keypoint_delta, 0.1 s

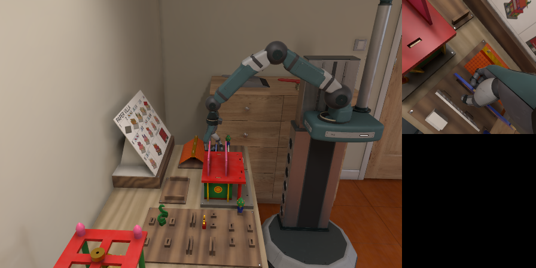R 86 677 1292, 60 80 -1, -80 60 2, 10, tips 15 40 124, 23 64 94, 5 66 99. Base. Camera 745, 0 42 91, 100 1 0

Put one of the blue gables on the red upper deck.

R500500500496503500504497500t502509496i500500500m500500500 B500500500
